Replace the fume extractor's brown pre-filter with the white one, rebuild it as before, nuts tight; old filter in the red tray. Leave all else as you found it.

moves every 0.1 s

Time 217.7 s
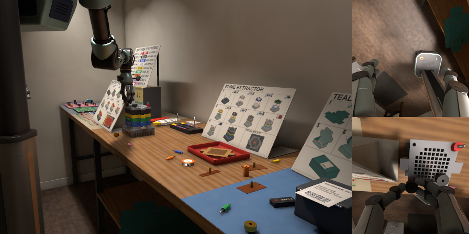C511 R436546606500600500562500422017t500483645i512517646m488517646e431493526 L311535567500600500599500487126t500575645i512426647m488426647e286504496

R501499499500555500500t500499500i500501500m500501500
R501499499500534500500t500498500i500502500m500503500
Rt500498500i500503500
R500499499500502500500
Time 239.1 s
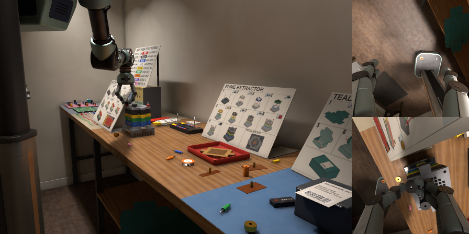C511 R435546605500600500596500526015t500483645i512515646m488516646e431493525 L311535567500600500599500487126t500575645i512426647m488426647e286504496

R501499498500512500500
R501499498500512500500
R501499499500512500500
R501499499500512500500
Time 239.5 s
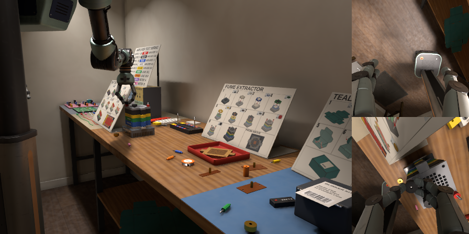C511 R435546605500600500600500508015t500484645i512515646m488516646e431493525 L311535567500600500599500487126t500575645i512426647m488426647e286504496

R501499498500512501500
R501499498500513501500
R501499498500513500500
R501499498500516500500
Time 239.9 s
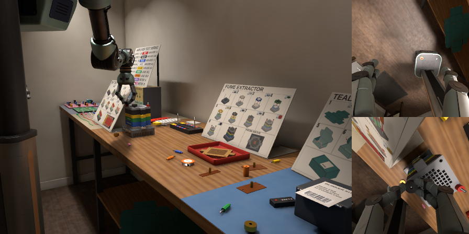C511 R435546605500600500600500490015t500483645i512515646m488516646e431493525 L311535567500600500599500487126t500575645i512426647m488426647e286504496

R501499499500524500500
R501499499500528500500
R501499499500523500500
R501500498500517500500
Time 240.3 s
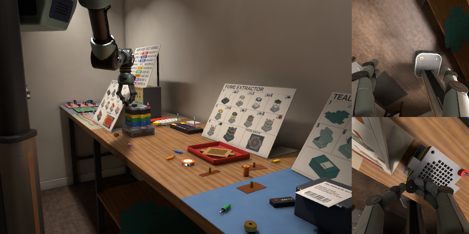C511 R435546605500600500591500459015t500484645i512515646m488516646e431493526 L311535567500600500599500487126t500575645i512426647m488426647e286504496

R501500498500513500500
R501499498500512500500
R501499498500512500500
R501499498500497500500
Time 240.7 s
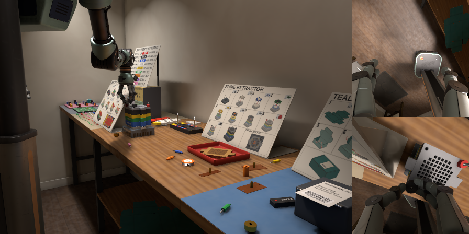C511 R436546606500600500584500445015t500483645i512515646m488516646e431493526 L311535567500600500599500487126t500575645i512426647m488426647e286504496

hold
hold
hold
hold
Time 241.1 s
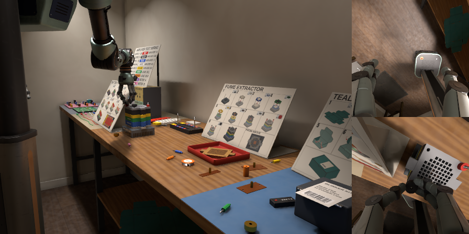C511 R436546606500600500586500449015t500483645i512515646m488517646e431493526 L311535567500600500599500487126t500575645i512426647m488426647e286504496

hold
hold
Rt500510497i500494498m500492498
Rt500499500i500499500m500499500
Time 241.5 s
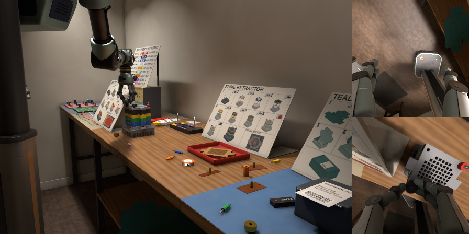C511 R436546606500600500586500449015t500483645i512515646m488517646e431493526 L311535567500600500599500487126t500575645i512426647m488426647e286504496

R501499498500500501500t500499500i500501500m500501500
R500498498t500498500i500503500m500503500
R500491498t500497500i500504500m500504500
R500483498500498500500t500501500i500500499m500500499
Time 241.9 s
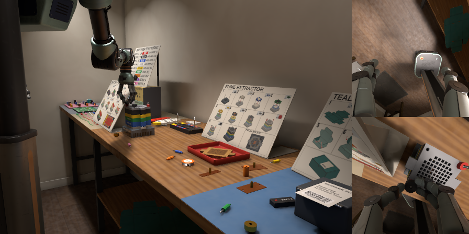C511 R436545605500600500586500449022t500480645i512518646m488519646e431493526 L311535567500600500599500487126t500575645i512426647m488426647e286504496

R502483498500483500500t500499499i500502499m500502499
R503489496500466500500t500499500i500503500m500502500
R505495494500452500500t500497500i500504501m500503501
R506498494500446500500i500503501
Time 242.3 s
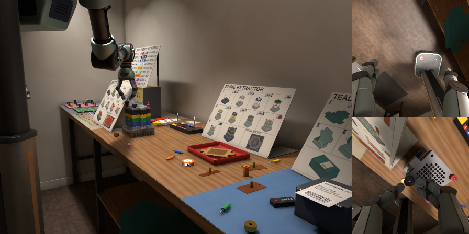C511 R437540604500600500599500489025t500479645i512520646m488521646e431493525 L311535567500600500599500487126t500575645i512426647m488426647e286504496

R506499494500443500500
R506499493500442500500
R506499493501443500500t500499500i500501500
R505499493500443500500
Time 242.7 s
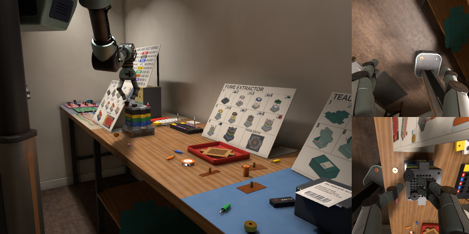C511 R439540602500600500576500564028t500477645i512522646m488522646e432495523 L311535567500600500599500487126t500575645i512426647m488426647e286504496

R505499494500442500500
R506499494500442500500
R506499493500442500500
R506499493500443500500
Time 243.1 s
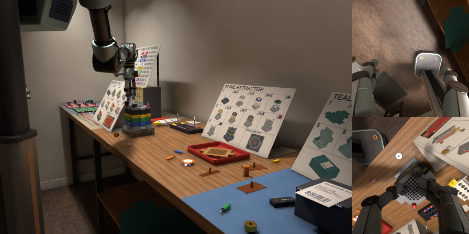C511 R441540600500600500504500600028t500476645i512522646m488522646e434496521 L311535567500600500599500487126t500575645i512426647m488426647e286504496

R506500493500442500500
R506499494500442500500
R505499494500442500500
R505499494500443500500
